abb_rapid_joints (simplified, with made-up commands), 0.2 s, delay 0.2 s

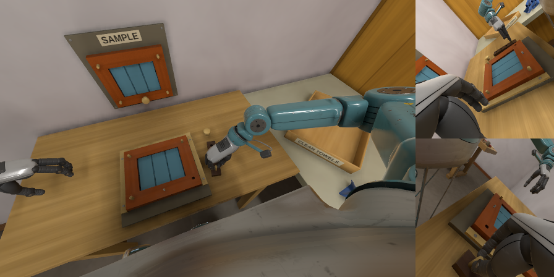R joints 66 58 -91 123 85 -41 -34, 322 -126 904, 0 6 -100, 0 100 6, 0, tips 15 37 124, 16 57 125, 6 43 72. L joints 39 85 -48 107 123 -53 -66, 393 339 988, 5 -14 -99, -35 92 -14, 66, tips 15 -6 125, 21 -87 125, 4 -87 125. Torso joints 357. Base. Camera 120 -24 1402, 54 -19 -82, -33 -94 0
T_ROB_R: MoveAbsJ [66.1,58.0,-90.9,122.7,84.8,-41.2,-34.0], v10, fine, tool0;
T_ROB_R: g_MoveTo 0.0;
T_ROB_R: Set_thumb [15.2,37.4,124.5];
T_ROB_R: Set_index [15.9,57.3,125.2];
T_ROB_R: Set_middle [6.4,43.3,72.3];
T_ROB_L: MoveAbsJ [39.3,84.5,-47.7,106.5,123.4,-52.8,-66.3], v10, fine, tool0;
T_ROB_L: g_MoveTo 65.8;
T_ROB_L: Set_thumb [15.0,-6.4,124.6];
T_ROB_L: Set_index [20.9,-87.2,125.4];
T_ROB_L: Set_middle [4.0,-87.0,125.4];
Set_torso [357.0];
Set_base [0.0,0.0,0.0];

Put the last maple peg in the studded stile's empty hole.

T_ROB_R: MoveAbsJ [72.4,55.1,-89.6,127.9,83.3,-45.4,-22.8], v200, fine, tool0;
T_ROB_R: Set_thumb [17.1,52.8,118.8];
T_ROB_R: Set_index [18.8,42.8,119.5];
T_ROB_R: Set_middle [6.5,43.3,68.4];
T_ROB_L: MoveAbsJ [39.2,84.3,-47.8,106.3,123.4,-52.9,-66.4], v10, fine, tool0;
T_ROB_L: g_MoveTo 65.3;
T_ROB_L: Set_thumb [14.9,-6.6,124.6];
T_ROB_L: Set_index [20.9,-87.8,125.1];
T_ROB_L: Set_middle [3.3,-86.9,125.7];
Set_base [-0.2,0.2,0.0];
